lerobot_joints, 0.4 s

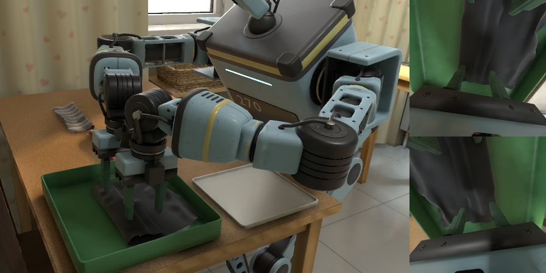R joints 126 9 -92 80 88 -87 -12, 560 8 45, 7 1 -100, 99 -12 7, 52. L joints 119 29 -83 93 82 -93 -34, 570 129 44, 7 0 -100, -99 12 -7, 53. Torso joints 278. Base. Camera 919 730 506, -58 -71 -40, -78 62 5
{"right_j1.pos": 126.3, "right_j2.pos": 9.0, "right_j3.pos": -91.8, "right_j4.pos": 80.2, "right_j5.pos": 87.9, "right_j6.pos": -86.9, "right_j7.pos": -11.7, "right_grip.pos": 48, "left_j1.pos": 119.5, "left_j2.pos": 29.2, "left_j3.pos": -82.6, "left_j4.pos": 92.7, "left_j5.pos": 81.7, "left_j6.pos": -93.0, "left_j7.pos": -34.2, "left_grip.pos": 48, "t1.pos": 278.0, "forward.pos": 0.0, "left.pos": 0.0, "turn_left.pos": 0.0}

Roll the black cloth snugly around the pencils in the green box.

{"right_j1.pos": 126.6, "right_j2.pos": 9.4, "right_j3.pos": -91.6, "right_j4.pos": 82.3, "right_j5.pos": 88.0, "right_j6.pos": -87.4, "right_j7.pos": -10.0, "right_grip.pos": 44, "left_j1.pos": 119.6, "left_j2.pos": 30.0, "left_j3.pos": -82.3, "left_j4.pos": 94.7, "left_j5.pos": 82.0, "left_j6.pos": -93.5, "left_j7.pos": -33.1, "left_grip.pos": 44, "t1.pos": 278.0, "forward.pos": 0.0, "left.pos": 0.0, "turn_left.pos": 0.0}
